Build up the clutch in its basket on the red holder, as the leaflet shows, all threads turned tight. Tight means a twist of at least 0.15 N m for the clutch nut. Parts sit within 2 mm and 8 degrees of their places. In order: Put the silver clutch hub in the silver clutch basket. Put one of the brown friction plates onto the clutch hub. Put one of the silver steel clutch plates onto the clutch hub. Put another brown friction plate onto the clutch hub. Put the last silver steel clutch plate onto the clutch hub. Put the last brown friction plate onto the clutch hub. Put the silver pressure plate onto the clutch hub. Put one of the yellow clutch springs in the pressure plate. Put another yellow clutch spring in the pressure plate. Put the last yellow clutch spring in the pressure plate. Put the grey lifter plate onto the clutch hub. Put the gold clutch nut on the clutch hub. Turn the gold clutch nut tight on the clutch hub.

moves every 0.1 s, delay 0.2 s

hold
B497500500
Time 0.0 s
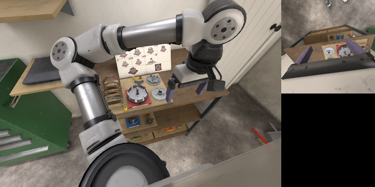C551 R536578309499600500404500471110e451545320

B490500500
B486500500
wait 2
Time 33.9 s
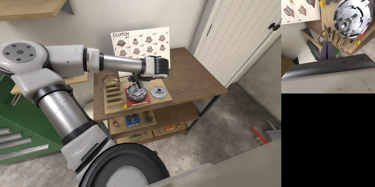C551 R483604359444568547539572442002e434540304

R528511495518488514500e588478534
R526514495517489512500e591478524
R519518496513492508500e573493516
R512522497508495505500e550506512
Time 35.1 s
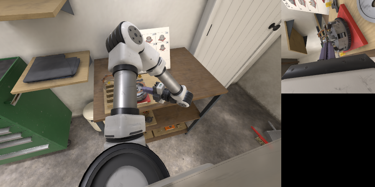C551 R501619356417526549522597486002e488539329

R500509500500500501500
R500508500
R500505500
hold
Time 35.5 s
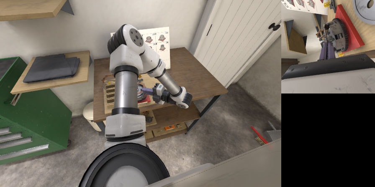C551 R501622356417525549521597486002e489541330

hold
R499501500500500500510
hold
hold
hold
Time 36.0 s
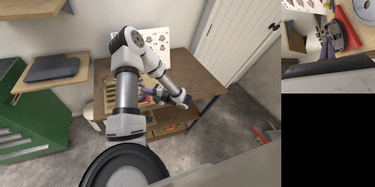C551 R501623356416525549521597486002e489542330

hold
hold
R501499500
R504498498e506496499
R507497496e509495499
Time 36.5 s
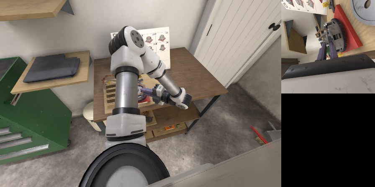C551 R501623356416525549521597486012e489543330

R509497495e509496499
R508497495e508497499
R505498497e505497499
hold
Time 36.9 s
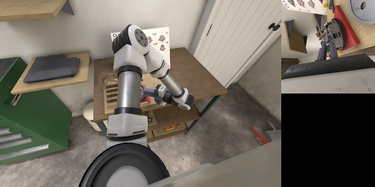C551 R503622354417525549521597486012e492541330

hold
hold
R500485500
R498472501499501499512
R487469505493504494500e464467481
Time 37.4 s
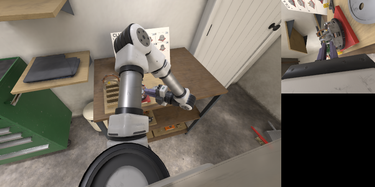C551 R504622354416525549521597486012e493541330

R475476509486508490500e432475477
R467486513481511487500e414487472
R465495514480512485500e413494465
R466499513480513484500e416503459
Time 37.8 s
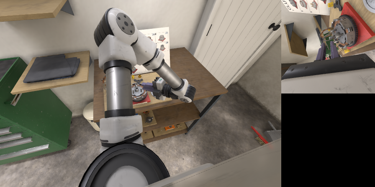C551 R499611356422536551527593475023e478530323

R466499512480513485500e419517457
R465500512479513485500e424531456
R465500512479513485500e433541458
R465499511480513485500e445547463
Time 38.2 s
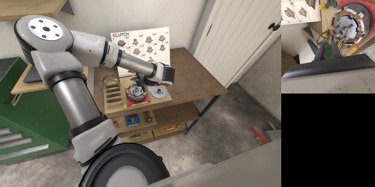C551 R486610361442566548538574445024e443532308

R465498510480512485500e460541469
R465498510479512485500e474530476
R466498510479513485500
R467497509480513485500e492512492
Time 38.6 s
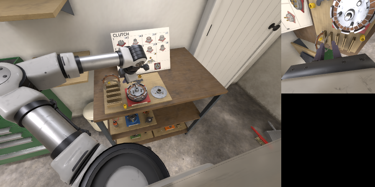C551 R471609365467588533540545420024e420549292

R468498508481512485500e497508499
R475504506485510488500e500508504
R484511504490507492500e500513506
R492510501495503497500e500509504
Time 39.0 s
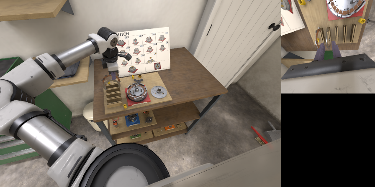C551 R459608369489599512532515406024e416555288

hold
hold
R500500500
R500502501
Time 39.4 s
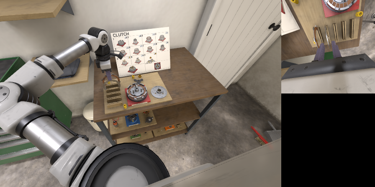C551 R453611370499600499525500403024e416558289

R500507500
R500512500500500499500
R499515500
R499515500
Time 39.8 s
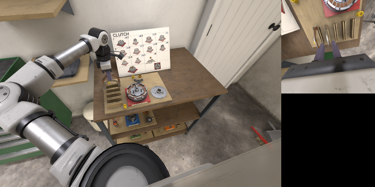C551 R453612370499600500525500403024e416559290

hold
R500503500
R500500500
R500500500500500500476
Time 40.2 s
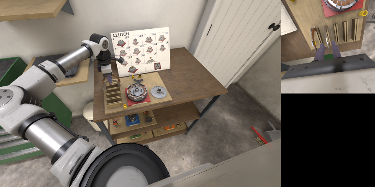C551 R453617370500600499525499403024e415562289

hold
R500500500
hold
hold
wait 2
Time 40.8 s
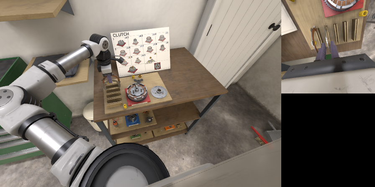C551 R453618370500600500525500403009e415562289

hold
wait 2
R500485500
R501470500501500500500
R506458499504497504500
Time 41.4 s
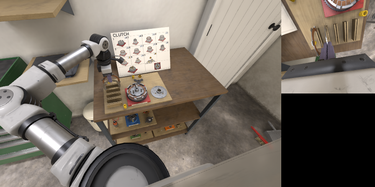C551 R453617370500600500525500403002e415562289

R513458498507493508500
R521471497512489512500
R527489496516486515500
R530502495517485516500e512479507
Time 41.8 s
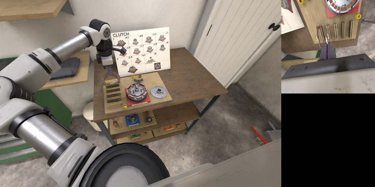C551 R456601370492599507531509405002e417553288

R530506495517485517500e514493519
R530506495517485517500e519496527
R530507494518484517500
R530506493518484517500
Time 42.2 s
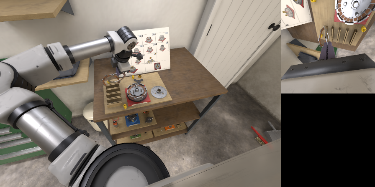C551 R468602368465590526544540419002e421545291

R531505492518485517500
R531505492518485517500
R531505492518484517500e559496544
R531505492517484517500e568493540
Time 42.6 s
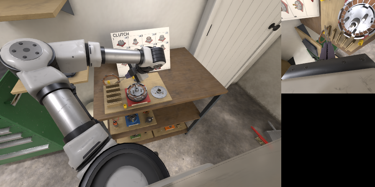C551 R481604365438570536545569444002e436540306

R532505490517484517500e581484532
R531508490517485516500e591480522
R529511490516486515500e591486515
R522517493513490511500e573500511
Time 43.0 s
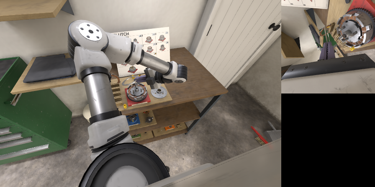C551 R493606361416542534535590473002e464536322

R515522495509493507500e550512509
R508526497504496504500e528519509
R504524498
R501515499500500500500
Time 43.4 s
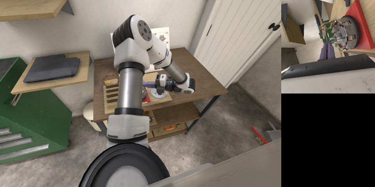C551 R502614358407524527523597493002e494535327

hold
hold
R500500500
R500501500
R500504500500500501500
